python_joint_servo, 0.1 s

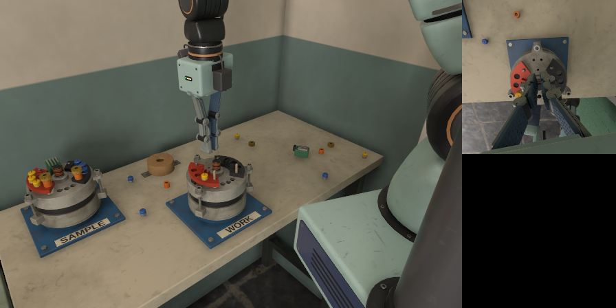R joints -46 25 -20 115 12 42 -16, 408 211 165, 0 0 -100, 57 -82 0, 8. Torso joints 377. Base. Camera -203 349 513, 82 -25 -52, -29 -96 0
arm.servo_j([-0.803, 0.441, -0.347, 2.006, 0.215, 0.731, -0.275])
arm.gripper.move(0.008)
torso.move(0.377)
base.move(0.000, 0.000, 0.000)

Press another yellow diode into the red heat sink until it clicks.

arm.servo_j([-0.694, 0.545, -0.358, 1.894, 0.266, 0.750, -0.395])
arm.gripper.move(0.009)
